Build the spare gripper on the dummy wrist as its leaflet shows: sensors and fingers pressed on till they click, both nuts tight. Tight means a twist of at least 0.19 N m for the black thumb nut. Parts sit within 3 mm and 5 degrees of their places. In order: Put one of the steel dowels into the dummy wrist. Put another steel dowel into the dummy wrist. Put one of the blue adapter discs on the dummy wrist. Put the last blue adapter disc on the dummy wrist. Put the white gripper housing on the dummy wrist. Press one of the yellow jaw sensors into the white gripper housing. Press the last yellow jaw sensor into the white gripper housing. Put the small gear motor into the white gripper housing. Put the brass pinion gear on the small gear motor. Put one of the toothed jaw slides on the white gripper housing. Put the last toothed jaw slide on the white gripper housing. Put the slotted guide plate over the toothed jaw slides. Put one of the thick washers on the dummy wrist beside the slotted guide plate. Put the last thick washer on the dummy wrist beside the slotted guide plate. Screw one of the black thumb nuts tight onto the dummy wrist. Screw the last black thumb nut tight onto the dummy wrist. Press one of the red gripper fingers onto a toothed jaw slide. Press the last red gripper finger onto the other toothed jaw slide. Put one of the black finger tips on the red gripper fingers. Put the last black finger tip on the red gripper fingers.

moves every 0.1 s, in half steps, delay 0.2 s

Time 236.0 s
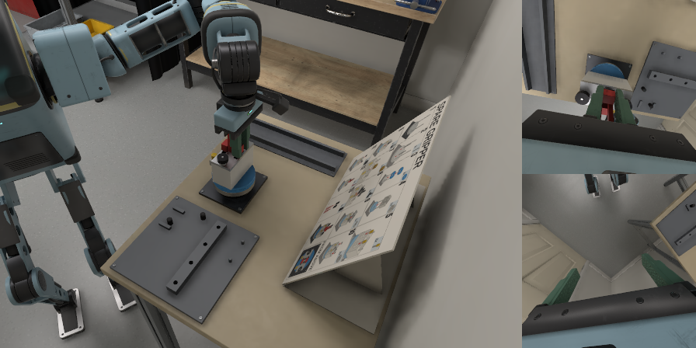C548 R376597320501600500589499546110e304570311 L493646398500600499450500414020e474598473

L502510499
L500510500
L500508500
L500508500499500498500
L500512500
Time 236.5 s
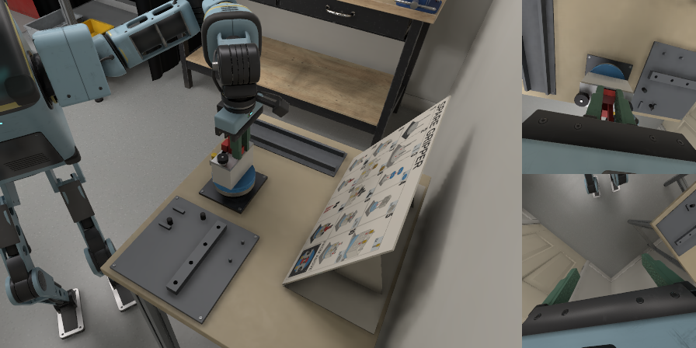C548 R376597320501600500589499546110e304570311 L493648398500600500450500414020e474598473

L500516500
L500520500
L500520500
hold
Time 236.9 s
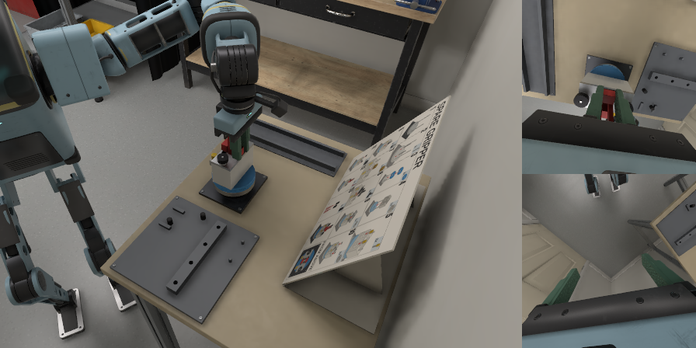C548 R376597320501600500589499546110e304570311 L493649398501600499450500414020e474598473

L502512499
L502506499
L502500499
L502494499
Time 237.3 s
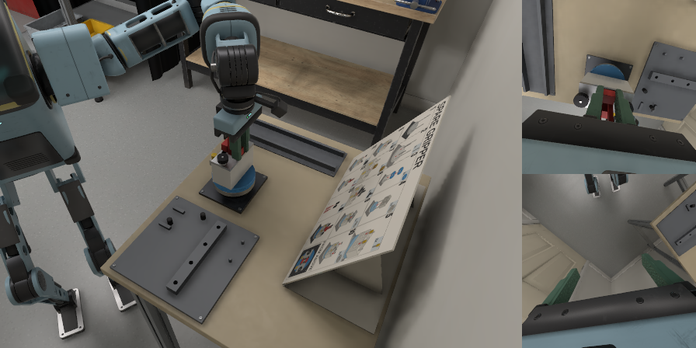C548 R376597320501600500589499546110e304570311 L493649398501600499450500414020e474598473

hold
hold
hold
L500494500500500500510
L500494500500500500508
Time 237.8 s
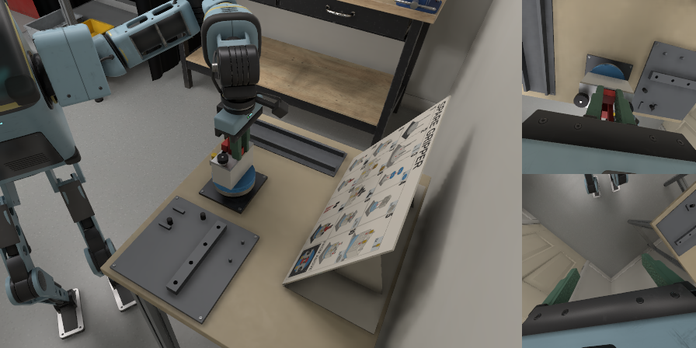C548 R376597320501600500589499546110e304570311 L493648398500600499450500414020e474598473

hold
L500500500
hold
hold
hold
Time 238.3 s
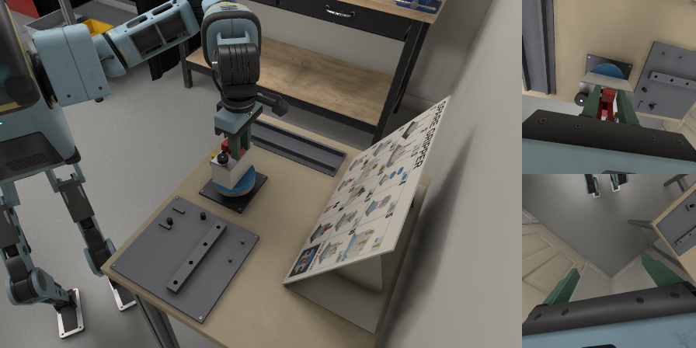C548 R376597320501600500589499546110e304570311 L493648398500600499450500414028e474598473

L500486500
L500466500501500502500
L500442500
L497424499501502502500
L488418489500514500500
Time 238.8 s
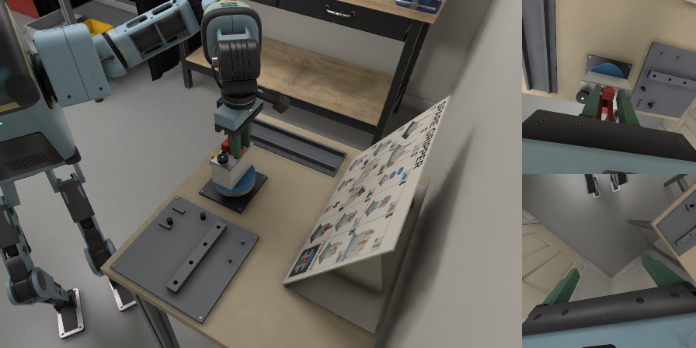C548 R376597320501600500589499546110e304570311 L493643398500600500450499414028e474596472

L474428473500530500500
L457470451500552500500
L441518435500570500500
L438554432500574500500
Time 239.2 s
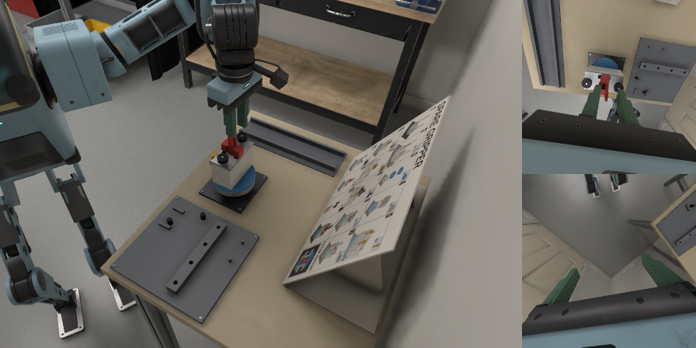C548 R376597320501600500589499546110e305570311 L490627394500600500437500422028e472586466

L442572439498568501500
L455588452499554503500
L465600463499540503500
L477608474498528501500
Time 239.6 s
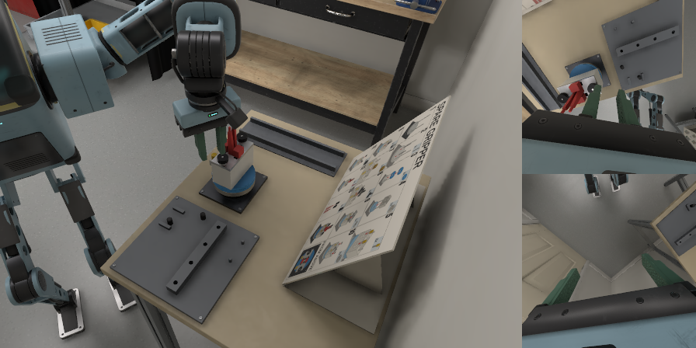C548 R376597320501600500589499546110e305570311 L477639381499600501407500463028e475583456

L486608483498518501500e521530474
L494596494498510501500
L497578499
L497552499
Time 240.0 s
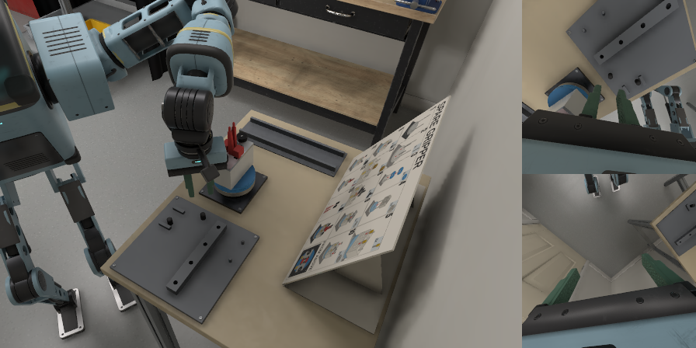C548 R376597320501600500589499546110e304570311 L472661376498600501402499482028e479588450

L497530499
L500514500
hold
hold
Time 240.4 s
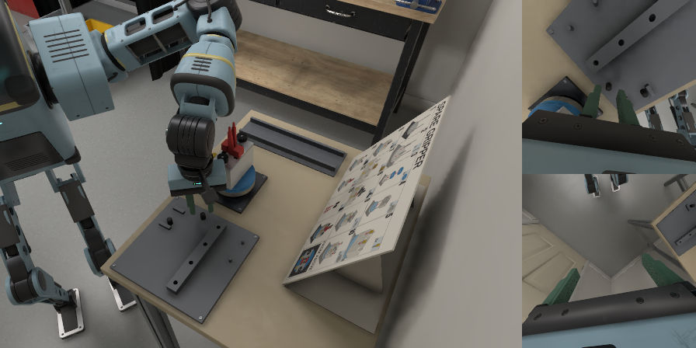C548 R376597320501600500589499546110e304570311 L472671376498600500402499482028e480590448

hold
L500512500500500500495
L500524500
L501524502
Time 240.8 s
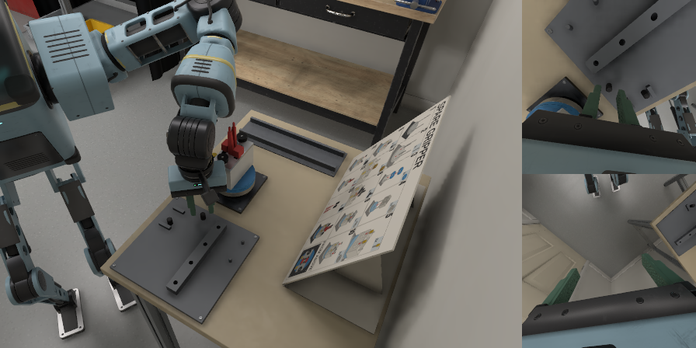C548 R376597320501600500589499546110e304570311 L472671376498600500402498482027e480590448

L501518502499500498500
L500510500
hold
hold
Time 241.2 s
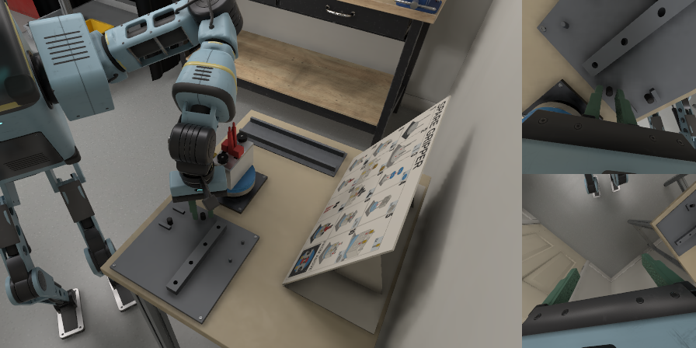C548 R376597320501600500589499546110e304570311 L472676376499600500402499482023e480591447

hold
hold
L500500500500500500477
hold
hold
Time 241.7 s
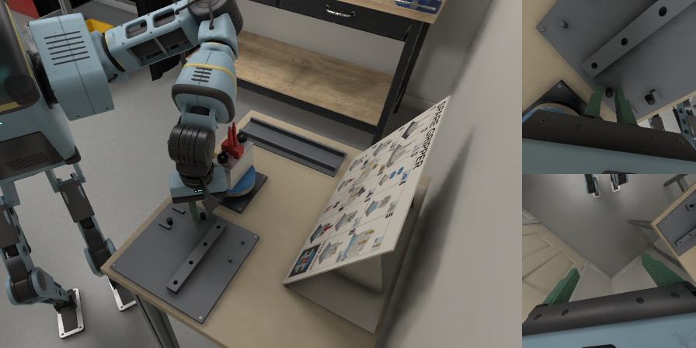C548 R376597320501600500589499546110e304570311 L472676376499600500402499482013e480591447

hold
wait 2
L500486500
L500466500
L501442502
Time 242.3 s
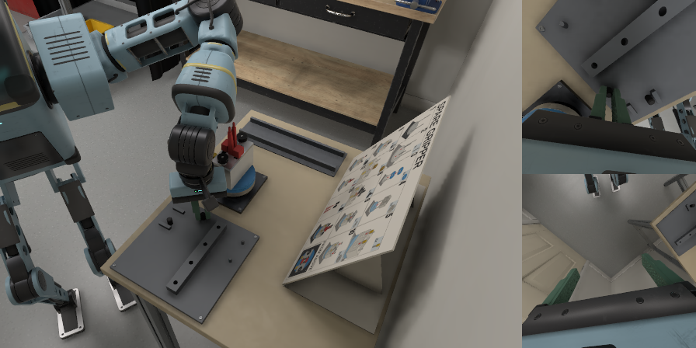C548 R376597320501600500589499546110e304570311 L472675376499600500402499482011e480591447

L501422504500502500500
L505404509503506501500
L509394514503510501500
L513392521500516500500
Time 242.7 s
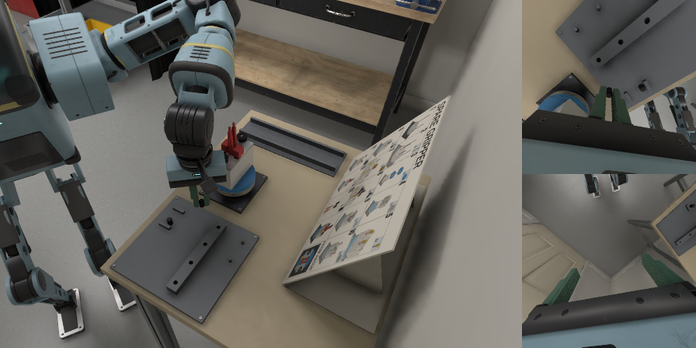C548 R376597320501600500589499546110e304570311 L473659377499600500401499484011e478588452

L519396532500522500500
L529404545502532499500e493516538
L538414557502542499500
L544430572502552499500e498538545
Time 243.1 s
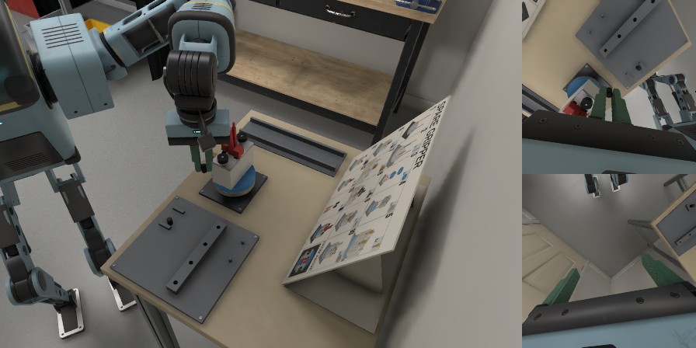C548 R376597320501600500589499546110e304570311 L477637383499600499400499501011e475588460

L549444579502558499500e492530547
L547464573502554499500e490522539
L538480559502544499500e488514533
L524500536502526499500e492510521
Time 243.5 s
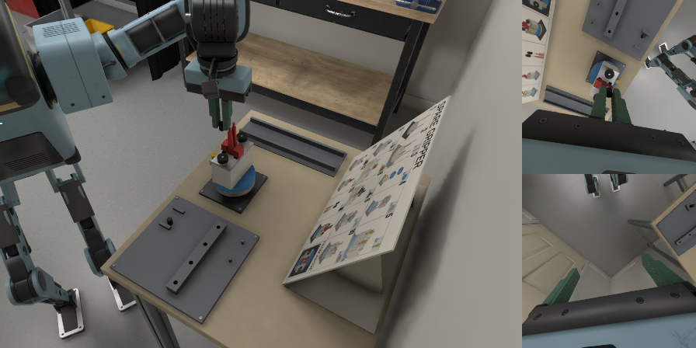C548 R376597320501600500589499546110e304570311 L487624398499600499408500539011e474595470

L511514513502510499500e495504512
L503514503e497500505
L500506500
hold
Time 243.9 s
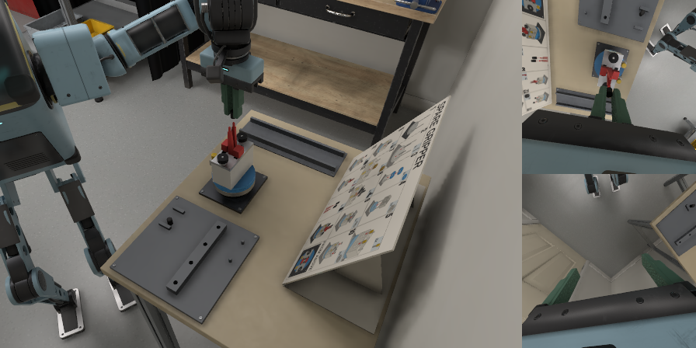C548 R376597320501600500589499546110e304570311 L490625403499600500413499550011e473597473

hold
L500502500
L500506500e494488502
L500512500e491484505
L500514500e492488507
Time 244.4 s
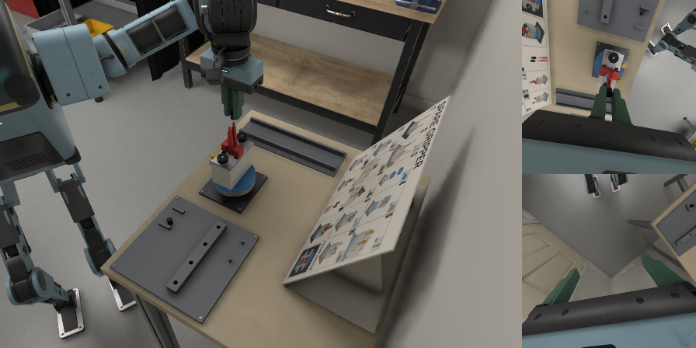C548 R376597320501600500589499546110e304570311 L490626403499600500413500550011e473596474

L500514500e494492506
L500514500e493490504
hold
hold
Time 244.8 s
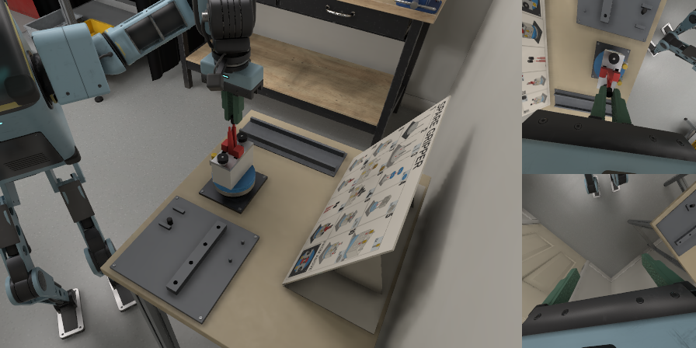C548 R376597320501600500589499546110e304570311 L490629403499600500413500550011e471594475

hold
L500506500e498496501
L500512500e495492504
L500512500e492486502
L500508500e492486502
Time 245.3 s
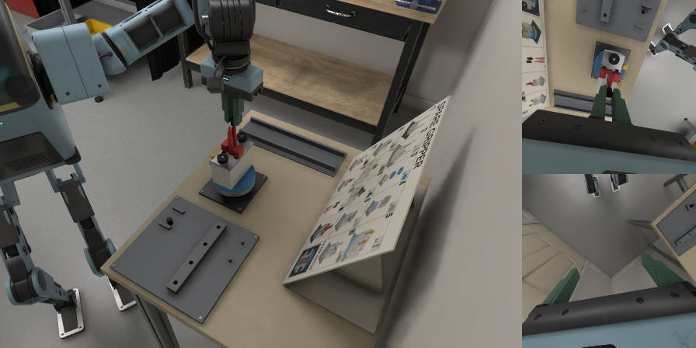C548 R376597320501600500589499546110e304570311 L490630403499600500413499550011e470593475

Le494490502
hold
hold
L502504499500502500510
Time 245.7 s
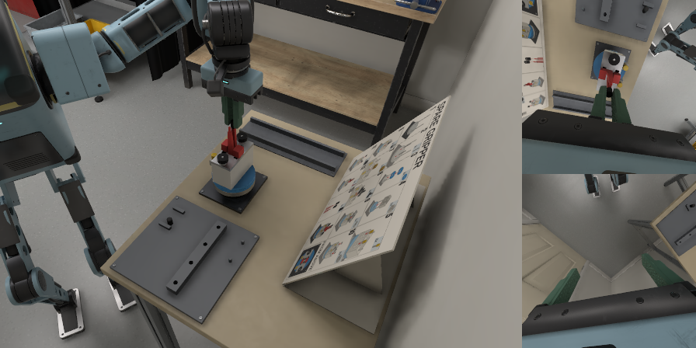C548 R376597320501600500589499546110e304570311 L490631403499600500413500549011e469590476

L500504500500502500508
hold
hold
hold
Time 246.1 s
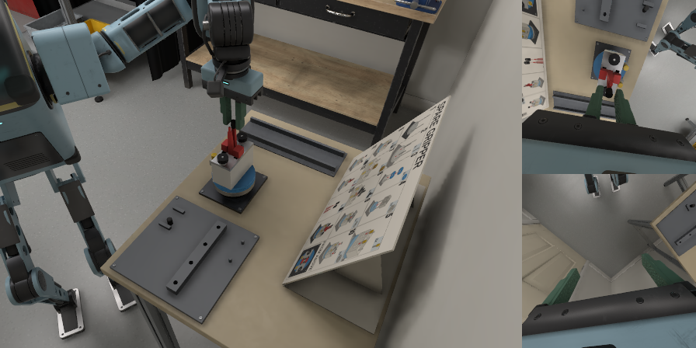C548 R376597320501600500589499546110e304570311 L490632403499600500414500550019e469591476

hold
L502484499500500500504
L497468497e487466494
L477470480e482446485
L453484460e489450472
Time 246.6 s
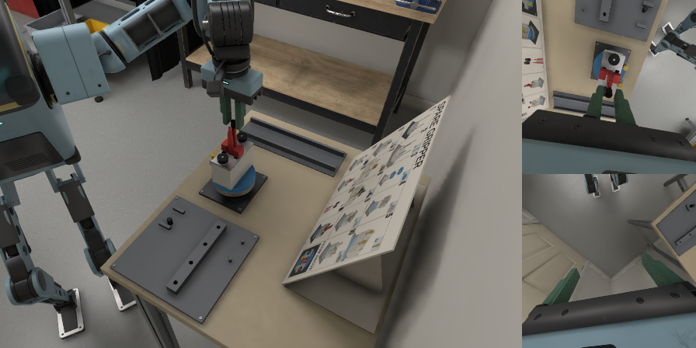C548 R376597320501600500589499546110e304570311 L490630403499600499414500550023e468588475

L435516441
L425544432e512482454
L421560431e516482444
L421566431e512474435
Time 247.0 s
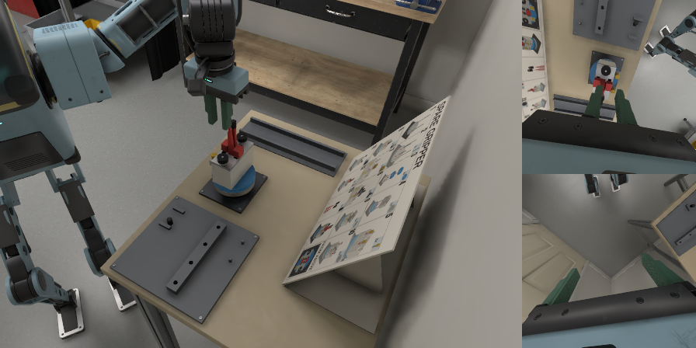C548 R376597320501600500589499546110e304570311 L479629393500600500413500550023e468579468

L426574434
L432584440
L444596451
L456602462
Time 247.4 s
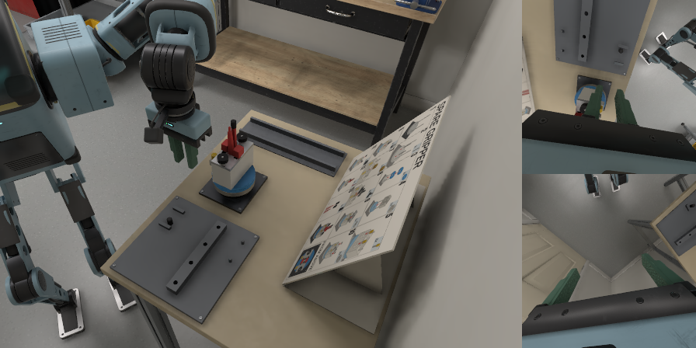C548 R376597320501600500589499546110e304570311 L463644380500600501413499550023e470573452

L471596476
L485582486
L494558496
L500534500
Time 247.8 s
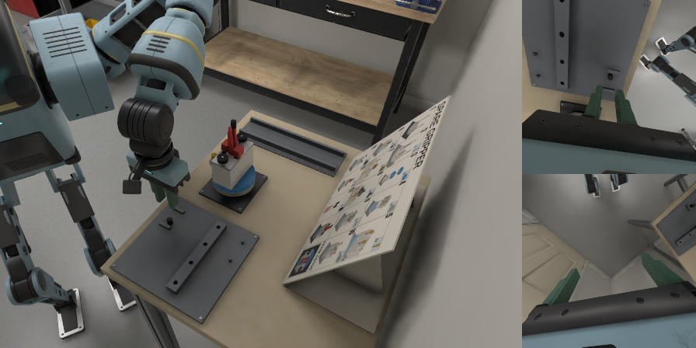C548 R376597320501600500589499546110e304570311 L454665373499600501413499550023e472573437

L500514500
hold
hold
hold
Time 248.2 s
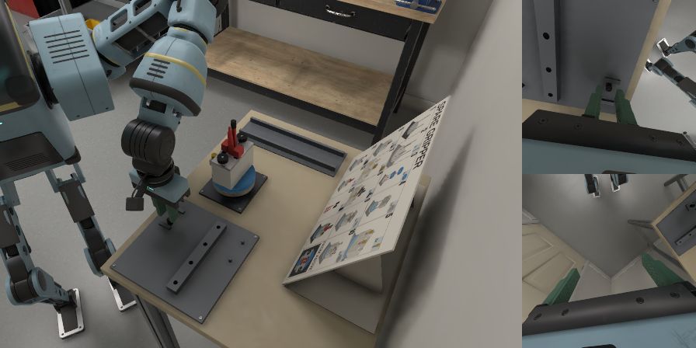C548 R376597320501600500589499546110e304570311 L454671373499600500413499550023e473574435

hold
L502510499
L502520499500498500500
L502522499
L500518500
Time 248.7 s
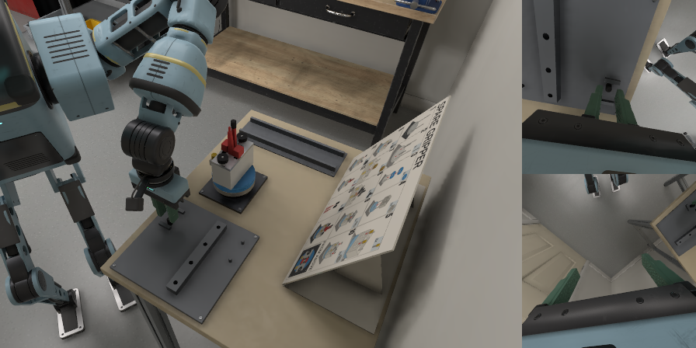C548 R376597320501600500589499546110e304570311 L454672373499600500413499550023e473575434

hold
hold
hold
L500500500500500500477
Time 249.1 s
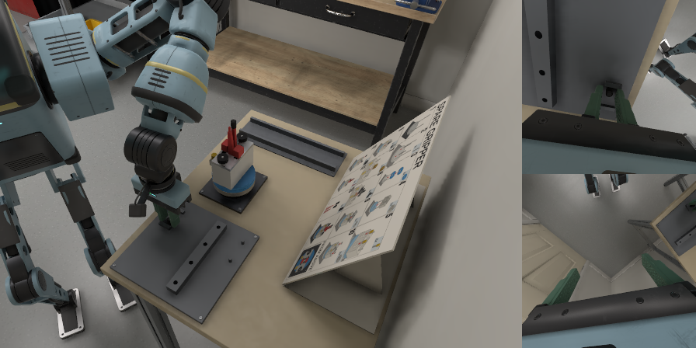C548 R376597320501600500589499546110e304570311 L454675373499600500413499549023e474576432

hold
hold
hold
hold
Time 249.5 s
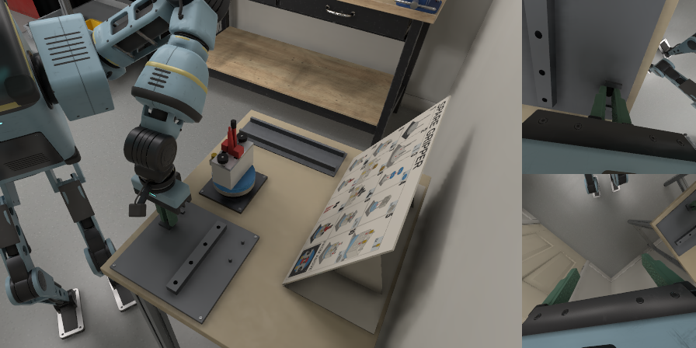C548 R376597320501600500589499546110e304570311 L454675373499600500413499549011e474576432

hold
L501484502
L503466503
L514446510
L526432521
L541420535
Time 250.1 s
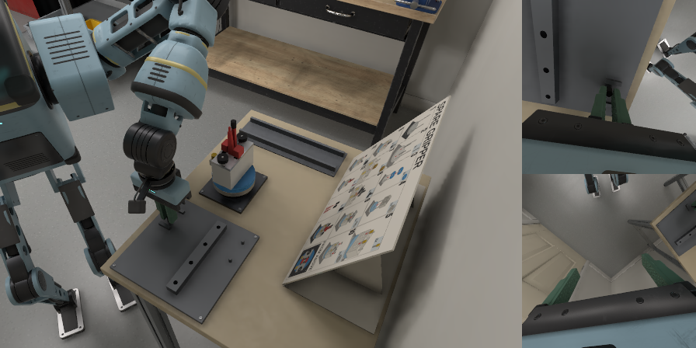C548 R376597320501600500589499546110e304570311 L455670373499600500413499549011e473574438

L552416542
L557416547
L560416548
L560416550
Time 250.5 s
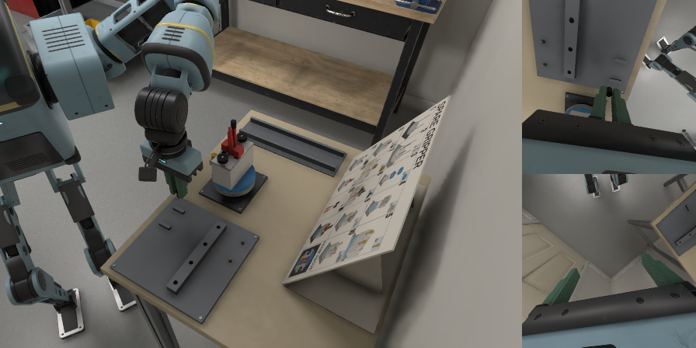C548 R376597320501600500589499546110e304570311 L464653380499600499413499549011e471577456

L560418550e482504548
L560418550
L560420550
L555434545
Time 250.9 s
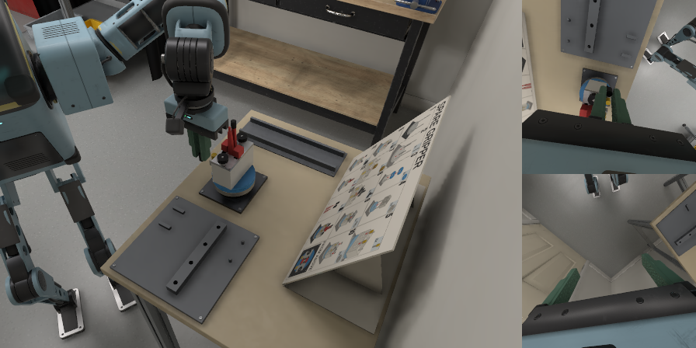C548 R376597320501600500589499546110e304570311 L477636390499600499413499549011e468580468

L546454538
L530482522
L513506508502500499500
L503512501
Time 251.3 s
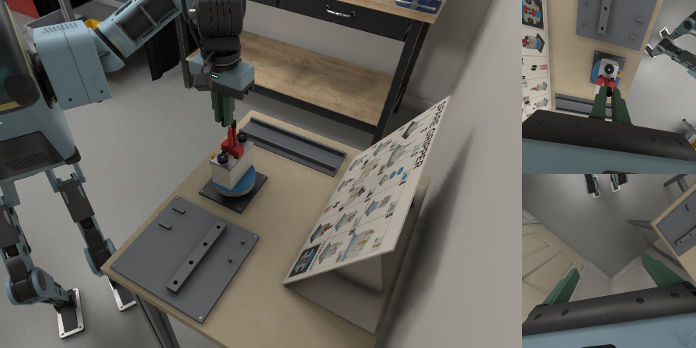C548 R376597320501600500589499546110e304570311 L487623399499600499413500549011e466581472

hold
hold
hold
L500502500
L498506501
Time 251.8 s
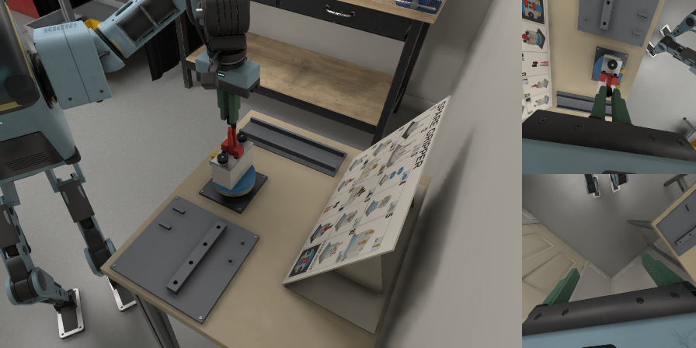C548 R376597320501600500589499546110e304570311 L488625399499600500413499550011e467581472

L498510501
L500514500
L500516500
L500514500
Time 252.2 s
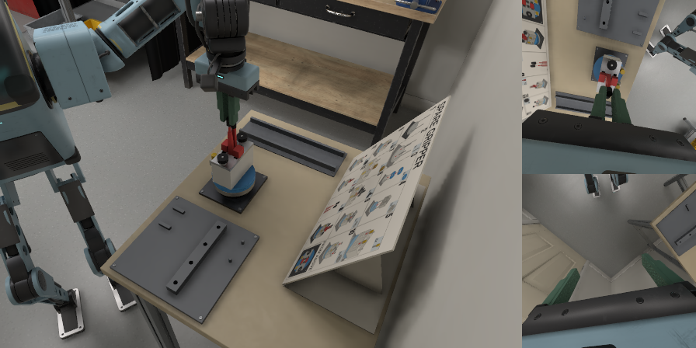C548 R376597320501600500589499546110e304570311 L488627399499600500413499550011e467582473

hold
hold
hold
L500506500
